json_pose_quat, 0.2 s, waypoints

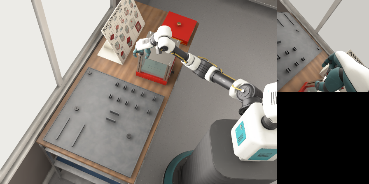R 535 -519 259, 1 -1 -100, 100 -8 1, 29, tips 15 17 125, 15 77 125, 6 43 74, -10 41 66, -21 39 59. Base. Camera 641 518 1583, -6 -51 -86, -100 -1 8
{"arm": {"position": [0.535, -0.519, 0.259], "rotation": [0.005, 0.736, 0.677, 0.002], "gripper": 0.029, "thumb": [0.015, 0.017, 0.125], "index": [0.015, 0.077, 0.125], "middle": [0.006, 0.043, 0.074], "ring": [-0.010, 0.041, 0.066], "little": [-0.021, 0.039, 0.059]}, "base": [0.000, 0.000, 0.000]}

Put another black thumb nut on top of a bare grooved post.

{"arm": {"position": [0.542, -0.460, 0.252], "rotation": [0.005, 0.681, 0.733, 0.002], "thumb": [0.015, 0.016, 0.125], "middle": [0.006, 0.044, 0.074]}}
